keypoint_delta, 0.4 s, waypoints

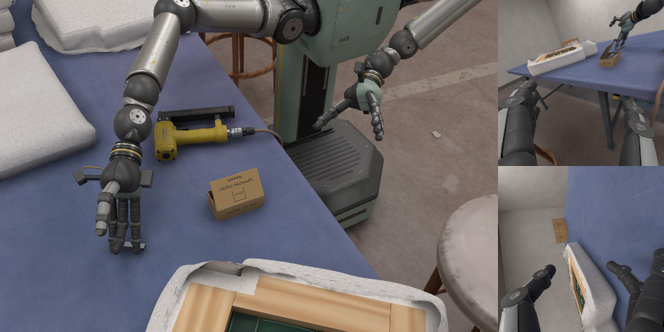R -243 708 549, -7 32 -95, 3 95 32, 79, tips 0 -49 145, 23 102 129, 0 47 147, -23 101 131. L 236 755 914, -45 16 -88, -82 32 48, 126, tips 0 76 145, 23 -74 147, 0 -74 147, -23 -74 147. Camera 812, 0 70 72, 100 0 0

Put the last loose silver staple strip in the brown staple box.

R508492588500496499500504502t500500500i500500500m500500500r500502498 L500500500t500499500
